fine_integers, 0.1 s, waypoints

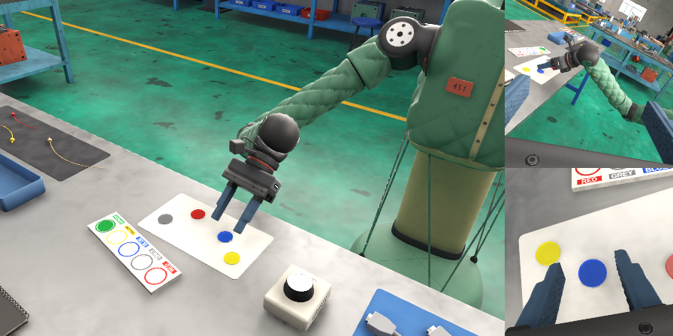R 860 -315 39, 75 -7 -66, -9 -100 0, 50. L 609 164 283, 26 -96 -7, -94 -27 21, 110. Camera 1366 60 588, -70 -45 -55, -56 83 4
85956,-31477,3937,28272,-1320,12742,4998,60930,16401,28342,15331,-9356,12159,11000

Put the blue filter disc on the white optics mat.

81636,-31066,9448,28294,-1156,12784,4999,60894,16349,28360,15322,-9361,12171,11000
